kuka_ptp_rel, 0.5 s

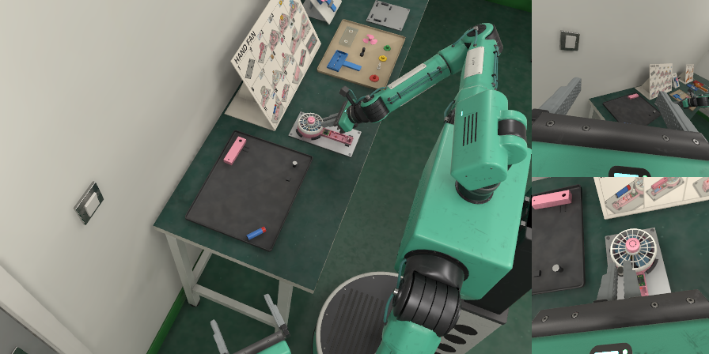R joints 6 84 -45 126 8 -41 -101, 482 -426 104, 72 -1 -70, -1 -100 1, 10. L joints 3 37 52 129 -74 80 -15, 417 417 476, 73 -68 -7, -67 -73 13, 110. Torso joints 716. Base. Camera 252 718 1526, 20 -50 -84, -92 -38 1

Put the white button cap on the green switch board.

R: PTP_REL {A1 -3.54, A2 -2.27, A3 -1.69, A4 -5.72, A5 -8.39, A6 4.57, A7 5.06}
R: GRIP(7.2)
L: PTP_REL {A1 -0.03, A2 -0.03, A3 0.06, A4 0.00, A5 0.04, A6 0.03, A7 -0.03}
